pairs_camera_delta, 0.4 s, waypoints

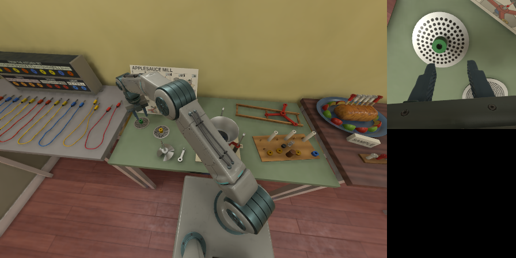R -308 -78 766, -1 60 80, 86 -41 32, 42. Base. Camera 651, 0 -59 -81

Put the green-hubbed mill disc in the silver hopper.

position x=-26 y=+10 z=+25 rotation rx=+0.3 ry=-0.1 rz=-0.1 | base forward=+0 left=+0 turn_left=+0.0
